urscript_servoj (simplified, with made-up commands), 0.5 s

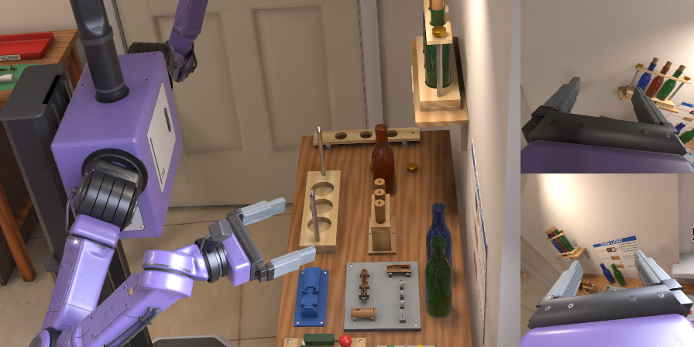R joints 150 131 69 127 96 65 -30, 422 -423 405, 87 49 -8, 45 -85 -26, 94. L joints -8 56 -114 140 41 87 -2, 408 435 489, 100 6 -8, 6 -100 5, 94. Torso joints 693. Base. Camera 552 -1442 1288, -13 79 -60, 99 6 -13
right: servoj([2.6159, 2.2839, 1.2104, 2.2161, 1.6841, 1.1417, -0.5287])
right: rq_move(0)
left: servoj([-0.1359, 0.9809, -1.9932, 2.4521, 0.7181, 1.5112, -0.0285])
left: rq_move(0)
set_torso([0.693])
set_base([0.000, 0.000, 0.0000])

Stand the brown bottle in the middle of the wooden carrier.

left: servoj([-0.2081, 1.1703, -2.1752, 2.4849, 0.6703, 1.5818, 0.1334])
left: rq_move(113)
set_base([0.000, 0.000, 0.0001])
